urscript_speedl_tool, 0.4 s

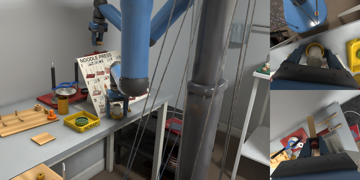R -201 312 1494, -11 98 18, 85 0 53, 27. L -55 575 1135, 0 100 0, -93 0 -37, 78. Base. Camera 595, 2 37 93, 100 -6 0

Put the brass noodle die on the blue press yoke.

speedl(in_tool([0.000, 0.000, 0.000, 0.00, 0.00, 0.00]), a=5) # right
rq_move(255) # right
speedl(in_tool([0.001, -0.001, -0.001, 0.00, 0.01, 0.00]), a=5) # left
rq_move(126) # left
set_base([0.000, 0.000, 0.000])
